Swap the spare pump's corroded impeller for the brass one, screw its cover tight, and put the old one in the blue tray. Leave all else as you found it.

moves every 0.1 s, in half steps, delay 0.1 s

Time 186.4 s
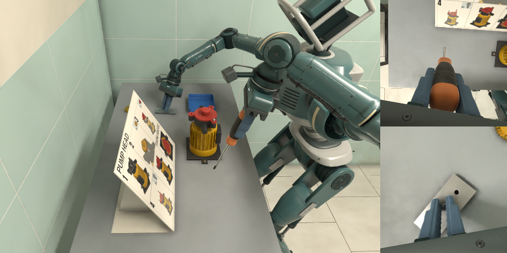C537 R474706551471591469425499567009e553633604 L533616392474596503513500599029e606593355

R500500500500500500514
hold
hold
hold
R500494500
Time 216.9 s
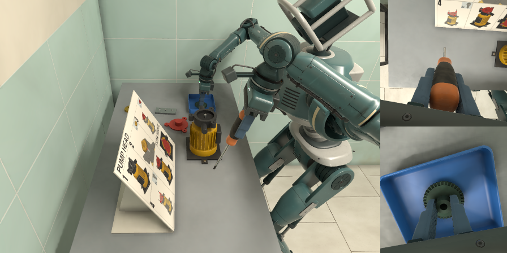C537 R519705566488599501501500600021e577624614 L533616392474596503513500599029e606593355

R502500500500502500521
hold
hold
hold
R500496500
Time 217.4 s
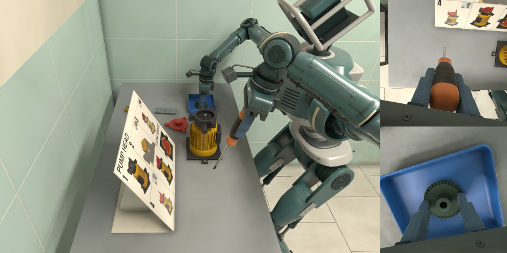C537 R519705566488599501502500600042e578624614 L533616392474596503513500599029e606593355

R500484500
R498470500
R494448498e514500503
R486434497500498502500e508502501
R456442493500500506500
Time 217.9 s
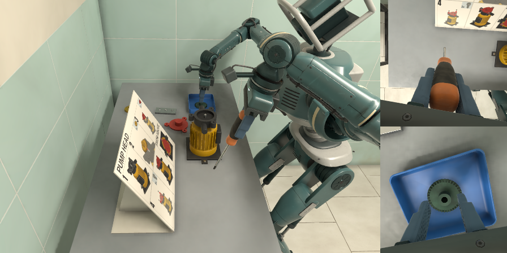C537 R518697566488599501502500600042e579624614 L533617392474597503513500599029e606593355

R425462488499502510500
R397482482501504514500
R381492481501504516500e414506475
R373496478501504516500e410502469
R371498480501504518500e415502463
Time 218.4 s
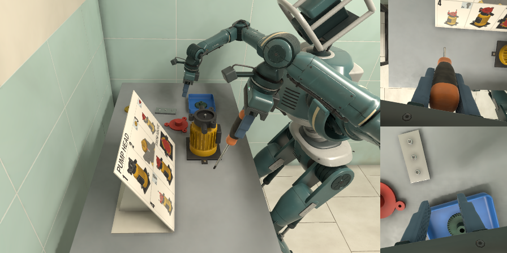C537 R491689562476597501505500600042e561625609 L533616392474596503513500599029e606593355

R371498480501504518500
R373498478501504518500
R373498478501504518500
R373500480501504518500
R379504482501504518500
